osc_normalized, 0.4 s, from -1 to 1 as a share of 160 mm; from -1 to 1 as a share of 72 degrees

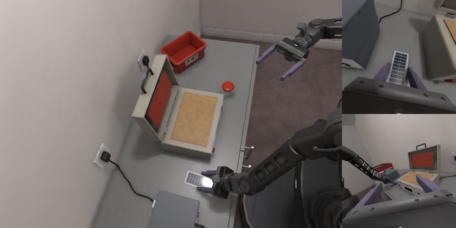R 368 -302 1083, 53 84 -12, 84 -54 -8, 110. L 521 148 837, 65 -1 -76, -2 -100 0, 55. Camera 454 381 1865, 26 -42 -87, -94 -33 -12

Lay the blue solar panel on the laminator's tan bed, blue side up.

[0.009, 0.002, -0.003, 0.000, 0.000, 0.000, -1.00, 0.004, -0.010, 0.162, 0.000, 0.001, -0.054, 0.17]
